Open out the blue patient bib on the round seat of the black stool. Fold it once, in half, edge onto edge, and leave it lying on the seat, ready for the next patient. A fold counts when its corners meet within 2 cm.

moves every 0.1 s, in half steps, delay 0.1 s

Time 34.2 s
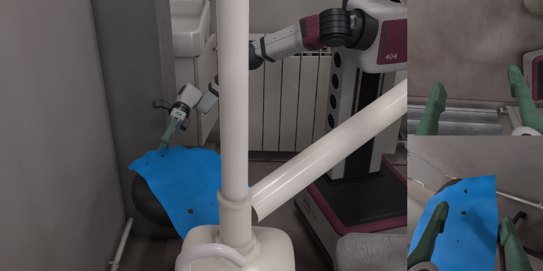C531 R458721593460543419474579555088e533664638 L801688569500600500403500477100e763652614

R511486521507498504500
R511476521510496504500
R509464512502492504500
R507454500490488505500
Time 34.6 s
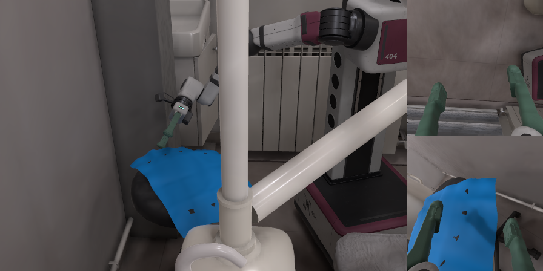C531 R460716597460546421470576558100e531655644 L801688569500600500403500477100e763652614

R509448489480486506500
R513446480475484506500
R517454466474486500500
R520466449478488494500
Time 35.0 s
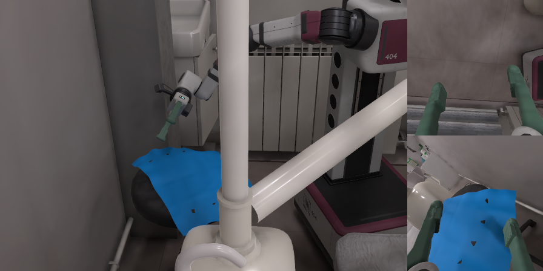C531 R462705594468532411462582543100e531651645 L801688569500600500403500477100e763652614

R524478435490484494500
R524486430498480499500
R520492442503484502500
R515494457503488502500
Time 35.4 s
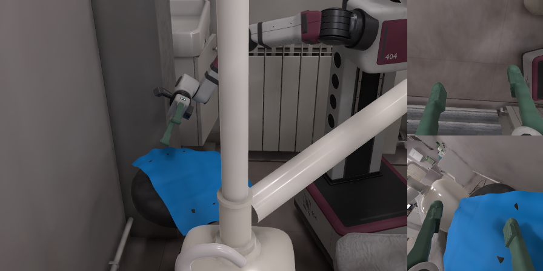C531 R467701580480526406460586532100e528650641 L801688569500600500403500477100e763652614

R508496479
hold
hold
hold
L500500500
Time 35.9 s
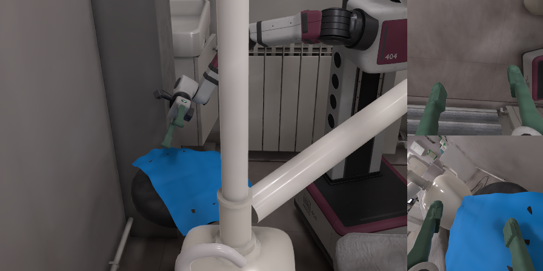C531 R469700576483527405458585532100e527648639 L801688569500600500403500477100e763652614

R500500500502498501500
R500502496506496501500
R504504490511492505500
R505508484520486505500
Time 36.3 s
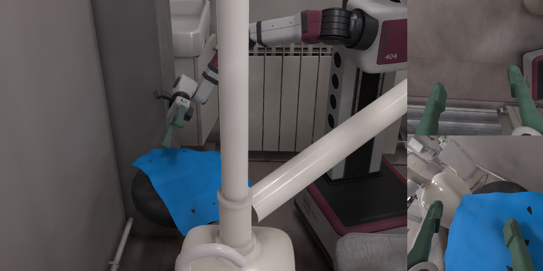C531 R469700575485530406456583534100e527648638 L801688569500600500403500477100e763652614

R508510476527482505500
R511512474530482504500
R511512474532484501500
R511512474533486497500
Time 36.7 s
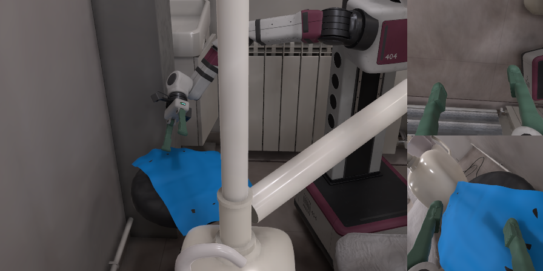C531 R471703570495549413448574544100e524644634 L801688569500600500403500477100e763652614

R510514476533490497500
R510514476534492498500
R512512477534494498500
R514510478534496498500
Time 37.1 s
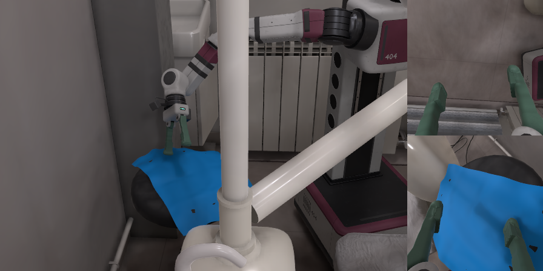C531 R473706564503570428446561558100e521639627 L801688569500600500403500477100e763652614

R513508480534498498500
R514506481536500499500
R516504482536502499500
R518502485535504500500
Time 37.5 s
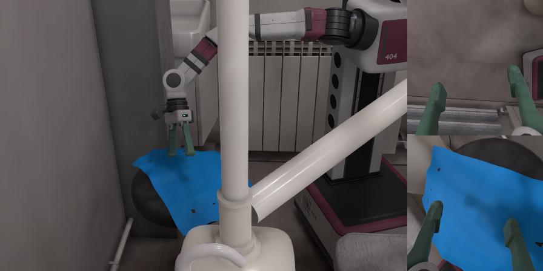C531 R476708560504586450446544572100e520633619 L801688569500600500403500477100e763652614

R519502488536504503500
R521502492536506503500
R525502494536508503500
R527502498535508505500
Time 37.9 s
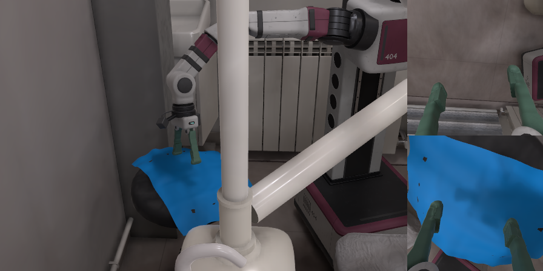C531 R481708557500597475449522583100e519627609 L801688569500600500403500477100e763652614

R524502499533506504500
R515514502525504501500
R506530506515504498500
R501546506509502496500
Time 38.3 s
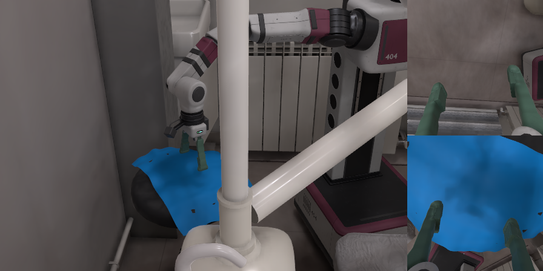C531 R485711557498600495452503588100e519628602 L801689569500600500403500477100e763652615

R501554503508500495500
R500544500
R501528498
hold
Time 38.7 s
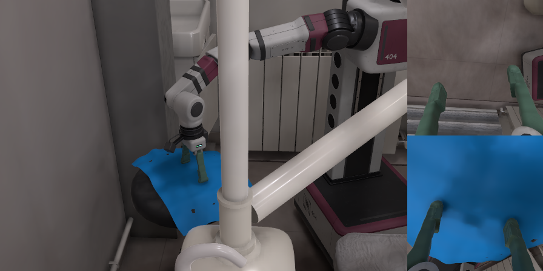C531 R485721558500600500453500588100e520643601 L801688569500600500403500477100e763652614

R502504501
hold
hold
R500508500
R500510500500500500490
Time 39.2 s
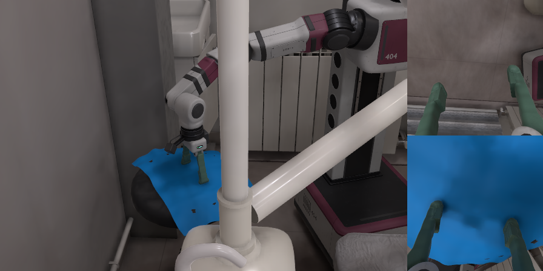C531 R485721558500600500453500588100e520644601 L801689569500600500403500477100e763652615

R500510500500500500490
R497510501501500498490
hold
R499512502500500500490
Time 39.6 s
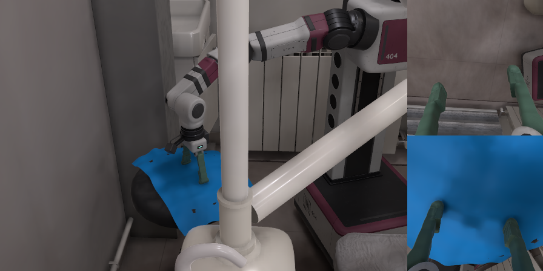C531 R485721558500600500453500588096e520645600 L802689569500600500403500477100e763652614

R499514502500500500490
R499514502500500500490
R499516502501500498490
R499516502501500498490
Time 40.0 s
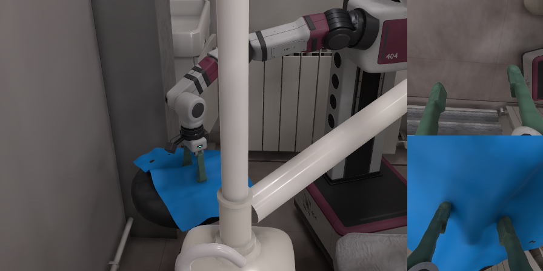C531 R485720557500600500453500588078e520645600 L802689569500600500403500477100e763652614

R499516502500500500490
R498518503500500500490
R498518503501500498490
R499518502501500498490
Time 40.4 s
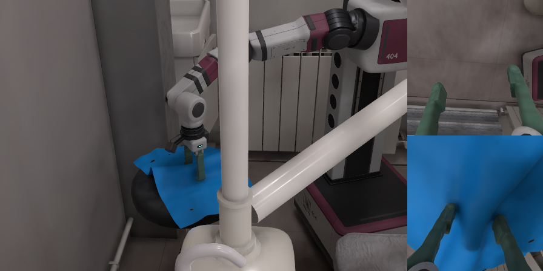C531 R486720557499600500453500588058e520644600 L802689569500600500403500477100e763652614

R499518502500500500490
R498518503500500500490
R498518503501500498490
R499518502501500498490
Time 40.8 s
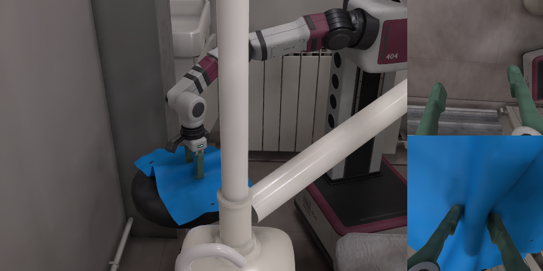C531 R486720557499600500453500588041e520644600 L802689569500600500403500477100e763652614

R499518502500500500490
R499518502500500500490
R499516502501498498490
R499516502501498498490
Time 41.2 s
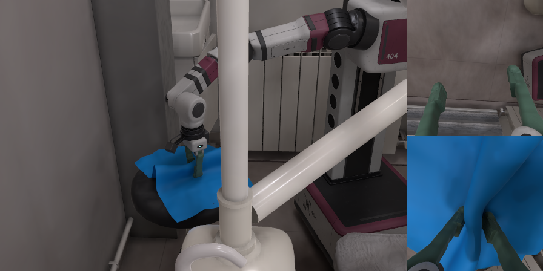C531 R486720557499600500453500588021e520645600 L802689569500600500403500477100e763652614

R499514502500500500492
R498514503500500500495
hold
R499512502501500498495
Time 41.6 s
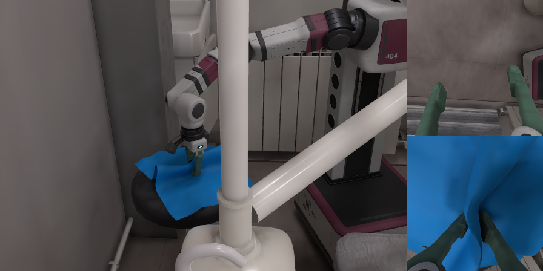C531 R485721558500600500452500588003e520645600 L802689569500600500403500477100e763652614

hold
hold
hold
hold
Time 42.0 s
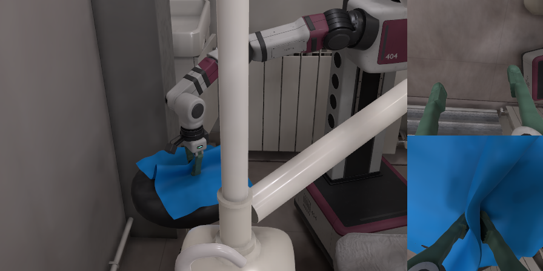C531 R485721558500600500452500588002e520645600 L802689569500600500403500477100e763652614

hold
R499508502
R497492501498500499500
R498468499496500500500
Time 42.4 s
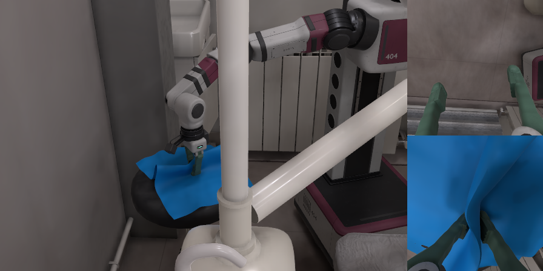C531 R485721558500600500452500588001e520645600 L802689569500600500403500477100e763652614

R500440496491502495500
R503422492489502491500
R501420487487502490500
R499426483485504486500
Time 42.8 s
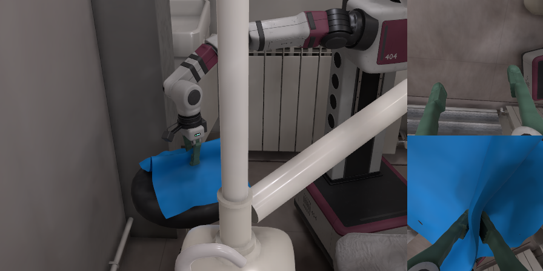C531 R485709557503600495453506588001e519633602 L801688569500600500403500477100e763652614

R495428474480506483500
R494428464474508481500
R493432458468510483500
R493440458467512484500
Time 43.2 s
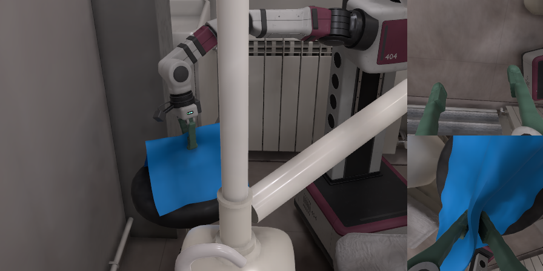C531 R484693551514597480459524588001e520623600 L801688569500600500403500477100e763652614

R492446460466514486500e500494504
R490450459465514488500e500494507
R490456459464514490500e500502507
R490460463464512490500e498506511
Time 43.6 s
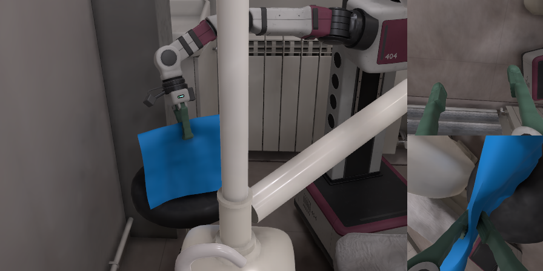C531 R483680542521587455471549582001e520621601 L801688569500600500403500477100e763652614

R490470470464512490500e498510515
R493482477464510490500e497512520
R496502491464510490500e497516528
R497522505465510492500e496528537
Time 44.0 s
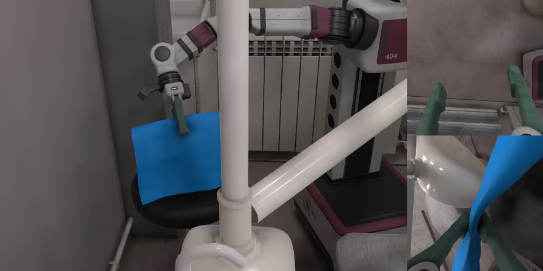C531 R481674535523570432482571568001e520623604 L801688569500600500403500477100e763652614

R497546520465510495500
R497564531472512497500
R496572540486510500500
R496574545498506503500
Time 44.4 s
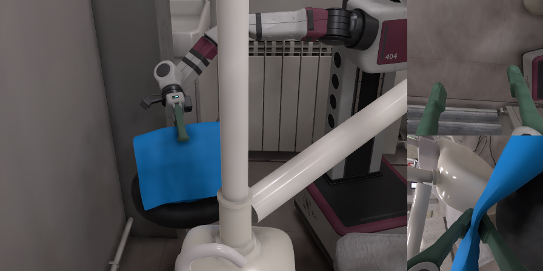C531 R480683539519549415491587549001e519633615 L801688569500600500403500477100e763652614

R493572550510502504500
R491570556517502503500
R490570558524500503500
R489570556527500505500
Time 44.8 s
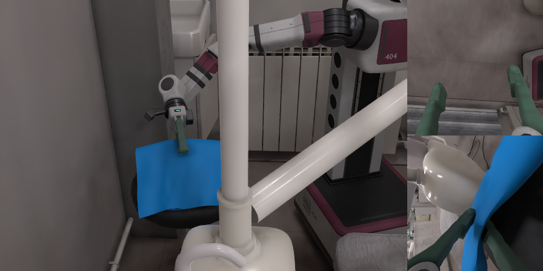C531 R479699550515553417490585552001e521646621 L801688569500600500403500477100e763652614

R490566550534500507500
R492556544536500506500
R493538534530500504500
R496524521521500504500
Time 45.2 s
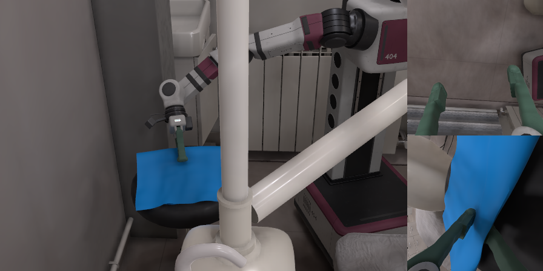C531 R477714561513572431487570571001e523653620 L801688569500600500403500477100e763652614

R497512508512500503500
R499502502
hold
hold
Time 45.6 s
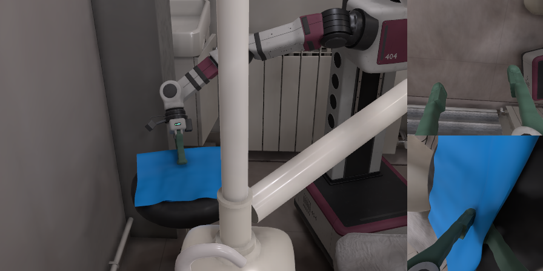C531 R476717564511579439486562577001e522653619 L801688569500600500403500477100e763652615

R500502500
R500506500500500500511
R500502500
R500496500500500500517
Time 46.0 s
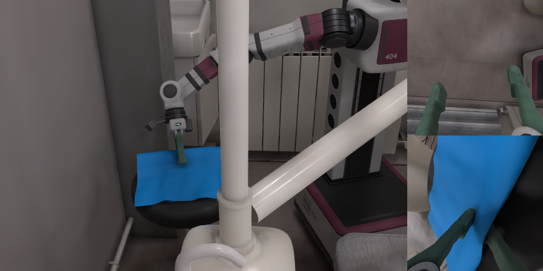C531 R476718564511579439486562577001e523653619 L801688569500600500403500477100e763652614

R500494500
R500494500500500500523
R500496500
R500498500502500501517
